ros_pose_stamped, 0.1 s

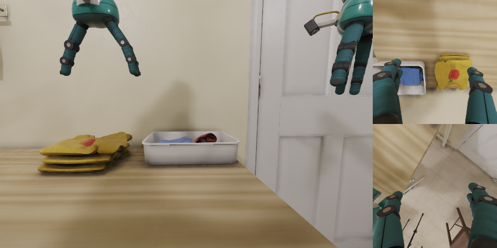R 492 -295 997, 5 10 -99, 65 -76 -4, 126, tips 0 -75 146, 12 74 147, -12 74 146. L 541 186 1036, 5 0 -100, -1 100 0, 126, tips 0 75 146, 12 -74 147, -12 -74 147. Base. Head 0 6. Camera 185 0 951, 99 0 -10, 0 -100 0
right_pose: {position: {x: 0.4917, y: -0.2950, z: 0.9972}, orientation: {x: -0.936, y: -0.347, z: -0.041, w: 0.035}}
right_gripper: {position: 0.1261}
right_thumb: {thumb_x: 0.0000, thumb_y: -0.0751, thumb_z: 0.1458}
right_index: {index_x: 0.0115, index_y: 0.0739, index_z: 0.1467}
right_middle: {middle_x: -0.0115, middle_y: 0.0739, middle_z: 0.1464}
left_pose: {position: {x: 0.5406, y: 0.1864, z: 1.0359}, orientation: {x: -0.003, y: 1.000, z: -0.001, w: 0.024}}
left_gripper: {position: 0.1261}
left_thumb: {thumb_x: 0.0000, thumb_y: 0.0754, thumb_z: 0.1458}
left_index: {index_x: 0.0115, index_y: -0.0741, index_z: 0.1467}
left_middle: {middle_x: -0.0115, middle_y: -0.0742, middle_z: 0.1470}
base: {forward: 0.0000, left: 0.0000, turn_left: 0.000}
head: {pan: 0.002, tilt: 0.101}

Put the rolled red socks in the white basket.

finished: true
